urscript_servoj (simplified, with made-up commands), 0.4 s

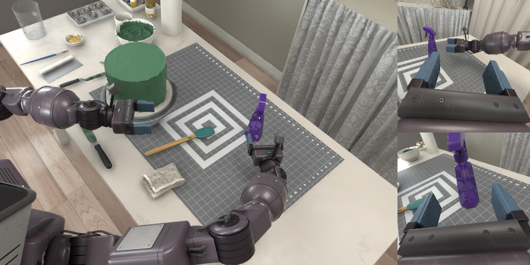R joints 54 114 -49 78 -116 -39 46, 778 -659 119, 96 26 -7, 26 -96 1, 88. L joints 134 32 -68 101 28 -22 -114, 634 -293 293, 20 -98 0, -98 -20 -2, 75. Torso joints 59. Camera -8 -538 1074, 62 9 -78, 20 -98 5
right: servoj([0.9360, 1.9905, -0.8468, 1.3677, -2.0193, -0.6767, 0.8014])
right: rq_move(16)
left: servoj([2.3466, 0.5562, -1.1950, 1.7554, 0.4940, -0.3855, -1.9840])
left: rq_move(51)
set_torso([0.059])

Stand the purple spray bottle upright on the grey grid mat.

halt
